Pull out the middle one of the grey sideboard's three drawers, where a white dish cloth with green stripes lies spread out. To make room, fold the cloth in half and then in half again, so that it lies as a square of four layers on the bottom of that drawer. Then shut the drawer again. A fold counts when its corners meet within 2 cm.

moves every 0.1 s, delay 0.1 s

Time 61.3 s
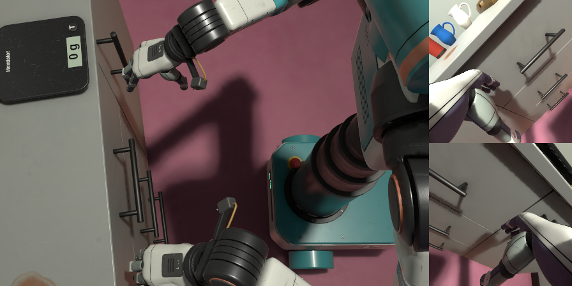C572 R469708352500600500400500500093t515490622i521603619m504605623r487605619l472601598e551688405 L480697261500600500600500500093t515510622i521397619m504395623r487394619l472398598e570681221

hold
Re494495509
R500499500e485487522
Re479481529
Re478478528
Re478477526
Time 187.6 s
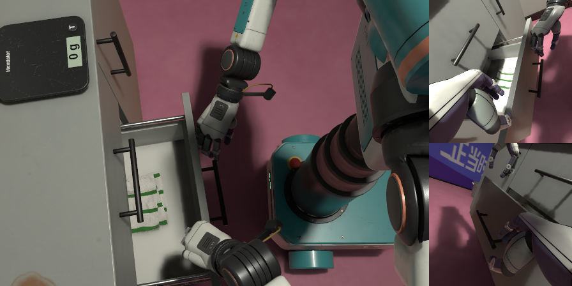C572 R501756332502595467444474422040t515520622i521575623m504575623r488575619l473577607e537669428 L499724271511599492581487443040t515480622i521425623m504425623r488425619l472423607e560654195

R448499492
R448499492
R451498492
R458498493r499500500
R468499495l500499500
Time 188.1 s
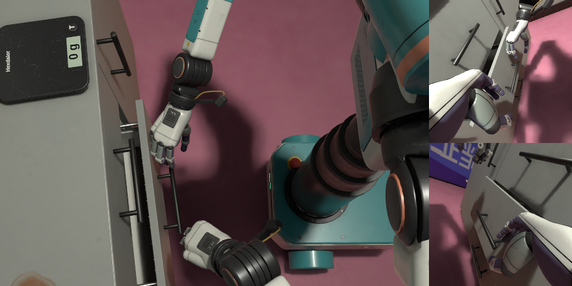C572 R474756328502594467444474422040t515520622i521575623m504575623r487576619l472578607e515666418 L499724271511599492581487443040t515480622i521425623m504425623r488425619l472423607e560654195

R478500496 L500500500
R484499497r500500501
R488500497r501500500
R491499498
R495499500l501499500
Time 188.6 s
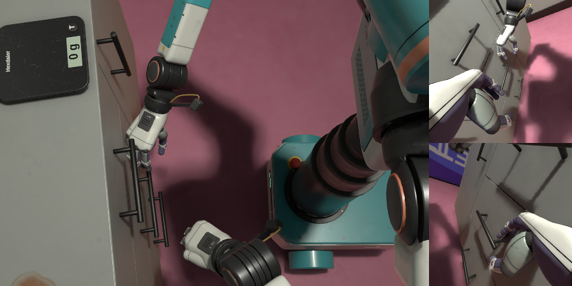C572 R462756326502594467444474422040t515520622i521575623m504575623r487575620l472577607e506664411 L499724271511599492581487443040t515480622i521425623m504425623r488425619l472423607e560654195

R495499500l500499500
hold
R496499500r499504500
Rr498505500l498501500
hold
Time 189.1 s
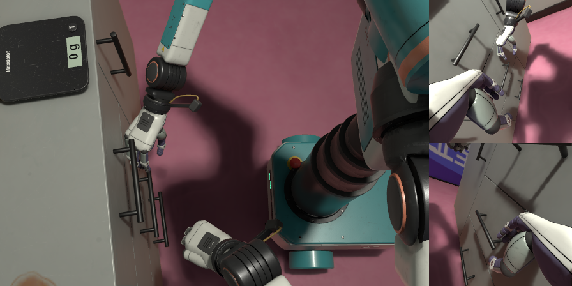C572 R461756326501594467444473422040t515520622i521575623m504575623r489573619l474575607e507664411 L499724271511599492581487443040t515480622i521425623m504425623r488425619l472423607e560654195

R501497501r498506500
R516494503r498506500l498501500
R531491506r498505500l499501500
R540491507r500499500l500501500
R541491507r501497500
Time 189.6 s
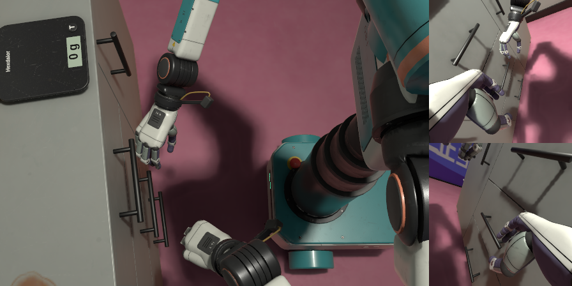C572 R470754327501595468443474422040t515520622i521575623m504575623r486579619l472576607e511663416 L499724271511599492581487443040t515480622i521425623m504425623r488425619l472423607e560654195

R541492507l500501500
R540492507
R539492507
R534492506
R519495503
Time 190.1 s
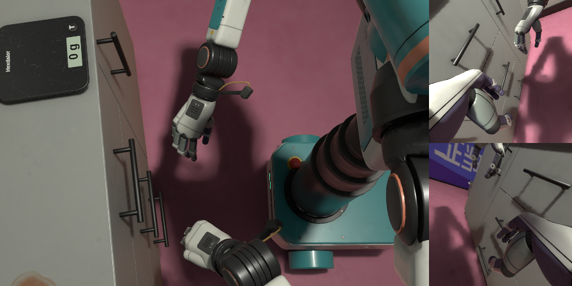C572 R492749331502595468443474422040t515520622i521575623m504575623r487576619l472577607e526664427 L499724271511599492581487443040t515480622i521425623m504425623r488425619l472423607e560654195

R506499501
hold
hold
hold
hold
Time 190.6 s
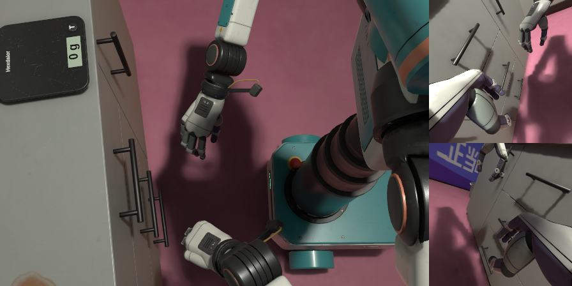C572 R495749331502595468444474422040t515520622i521575623m504575623r487576619l472577607e530664429 L499724271511599492581487443040t515480622i521425623m504425623r488425619l472423607e560654195

hold
R499500501
hold
hold
L501500499
hold
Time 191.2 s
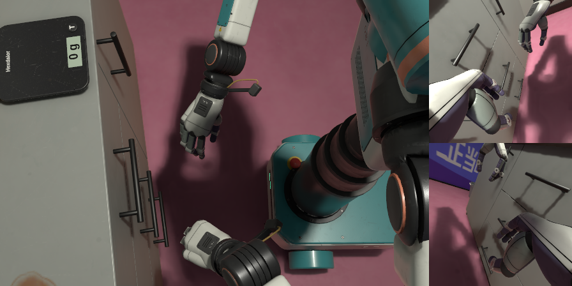C572 R495749332502595467443474422040t515520622i521575623m504575623r487576619l472577607e530664429 L499724271511599492581487443040t515480622i521425623m504425623r488425619l472423607e560654195

hold
L500499500
hold
R500499500
L500500500
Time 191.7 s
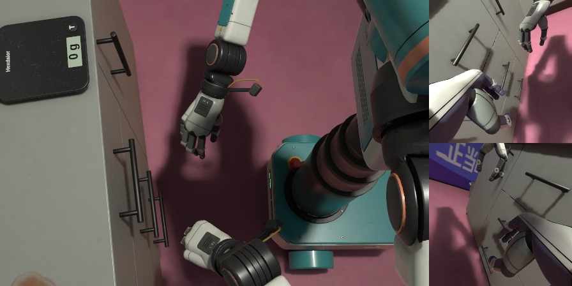C572 R495749332502595467443474422040t515520622i521575623m504575623r487576619l472577607e530664430 L499724271511599492581487443040t515480622i521425623m504425623r488425619l472423607e560654195

L500500500
R500500499
hold
hold
hold
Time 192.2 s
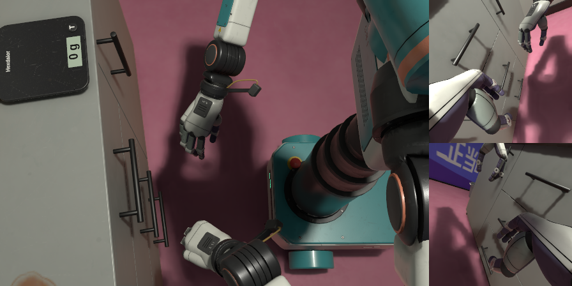C572 R494749331502595467444474422040t515520622i521575623m504575623r487576619l472577607e530664429 L499724271511599492581487443040t515480622i521425623m504425623r488425619l472423607e560654195

hold
hold
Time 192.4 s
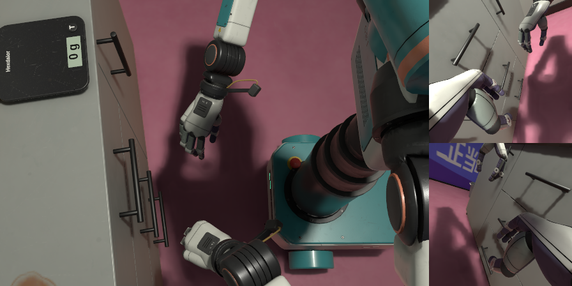C572 R494749331502595467444474422040t515520622i521575623m504575623r487576619l472577607e529664429 L499724271511599492581487443040t515480622i521425623m504425623r488425619l472423607e560654195

hold
hold
hold
hold
hold
L501499500
hold
hold
hold
hold
hold
hold
hold
L500500500
hold
hold
hold
hold
hold
hold
R501499500
L500500500
hold
hold
hold
hold
hold
hold
hold
L500499500
hold
hold
hold
hold
hold
hold
R500499500
L500500500
L500500501
hold
hold
hold
R501500500
hold
hold
hold
hold
hold
hold
hold
L500499499
hold
hold
hold
hold
hold
hold
hold
hold
hold
hold
hold
hold
hold
hold
hold
R501499500 L501500500
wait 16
R500500500
L500500500
hold
hold
L500499500
R500499500
hold
hold
hold
hold
R500500500
hold
hold
hold
hold
hold
hold
hold
hold
hold
hold
hold
hold
L500500500
hold
hold
hold
hold
hold
hold
hold
hold
hold
hold
R500500500 L500500500
R500500499
hold
hold
L500499500
hold
hold
hold
hold
hold
hold
hold
hold
hold
hold
hold
hold
L500500500
L500500501
done
